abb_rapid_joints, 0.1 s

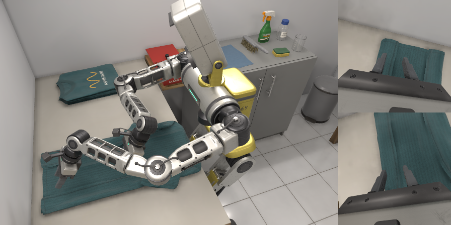R joints 81 1 -85 99 -131 99 94, 440 79 892, 55 0 -84, -1 -100 0, 45. L joints 78 9 -68 56 -134 75 44, 678 74 894, 55 0 -84, 0 -100 0, 44. Torso joints 330. Base. Camera 472 742 1748, -24 -69 -68, -94 33 -1
T_ROB_R: MoveAbsJ [81.4,1.0,-85.5,99.2,-130.9,98.9,93.6], vmax, fine, tool0;
T_ROB_R: g_MoveTo 44.9;
T_ROB_L: MoveAbsJ [77.9,9.5,-68.0,56.0,-133.9,74.9,43.6], vmax, fine, tool0;
T_ROB_L: g_MoveTo 44.0;
Set_torso [330.5];
Set_base [0.0,0.0,0.0];

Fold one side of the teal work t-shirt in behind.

T_ROB_R: MoveAbsJ [78.8,0.6,-88.4,97.9,-133.9,96.3,94.5], vmax, fine, tool0;
T_ROB_L: MoveAbsJ [76.0,7.7,-68.9,51.4,-134.8,70.6,42.6], vmax, fine, tool0;
